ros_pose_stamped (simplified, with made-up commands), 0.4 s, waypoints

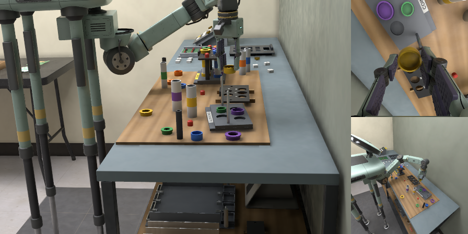R 609 -295 170, 3 5 -100, -84 54 1, 38. Base. Camera 386 -1836 502, 2 95 -31, 100 -4 -5
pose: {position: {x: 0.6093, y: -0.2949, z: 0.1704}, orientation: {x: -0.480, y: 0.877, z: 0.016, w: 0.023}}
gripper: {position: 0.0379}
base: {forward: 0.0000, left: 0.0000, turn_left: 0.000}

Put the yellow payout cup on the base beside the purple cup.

pose: {position: {x: 0.5861, y: -0.3740, z: 0.1304}, orientation: {x: -0.482, y: 0.876, z: 0.013, w: 0.025}}
gripper: {position: 0.0289}
base: {forward: -0.0001, left: -0.0002, turn_left: 0.000}
